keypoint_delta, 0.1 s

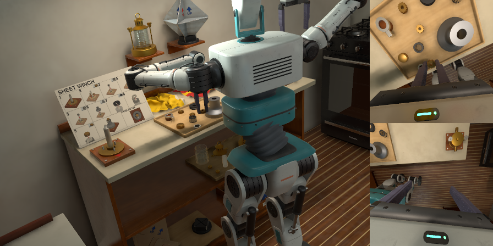R 473 431 1770, 0 100 0, 91 0 41, 128. L -11 718 1597, 0 100 1, 96 0 28, 27. Base. Camera 1648, -6 44 90, 99 13 0

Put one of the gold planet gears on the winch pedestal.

R500500500 L459476479473500493527500507 B500500500
